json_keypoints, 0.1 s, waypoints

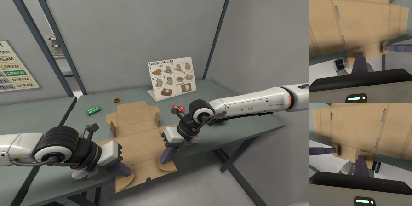R 341 -119 833, -1 42 -91, 1 -91 -42, 0. L 339 31 833, 0 -42 -91, 1 -91 42, 0. Base. Camera 154 -25 1275, 77 -23 -59, -28 -96 0
{"right": {"points": [341.9, -169.6, 941.4, 340.5, -110.0, 836.8, 340.7, -128.2, 828.3]}, "left": {"points": [338.5, 81.0, 941.6, 339.1, 21.5, 836.9, 338.8, 39.6, 828.5]}, "base": [0.0, 0.0, 0.000]}

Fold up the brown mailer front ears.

{"right": {"points": [341.6, -166.0, 933.3, 340.5, -105.8, 829.0, 340.7, -123.9, 820.5]}, "left": {"points": [338.2, 77.8, 932.8, 339.0, 17.0, 828.8, 338.7, 36.4, 819.7]}, "base": [-0.2, 0.0, 0.000]}
